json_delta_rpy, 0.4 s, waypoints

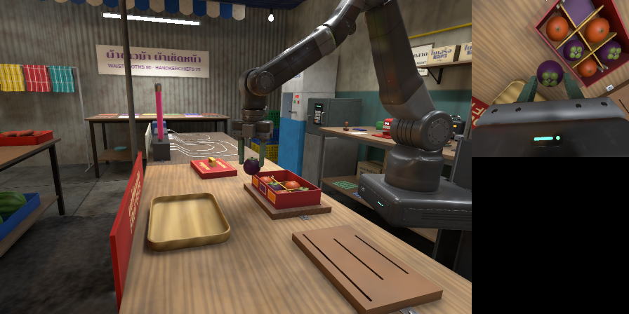R 571 78 126, 1 0 -100, -95 30 -1, 51. Base. Camera 569 815 316, 6 -97 -24, -100 -7 1

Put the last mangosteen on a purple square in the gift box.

{"arm": {"position": {"x": -106.6, "y": -89.6, "z": -9.4}, "rotation": {"roll": -0.2, "pitch": 0.3, "yaw": 0.0}, "grip": 0.44}, "base": {"forward": -0.1, "left": 0.1, "turn_left": 0.0}}
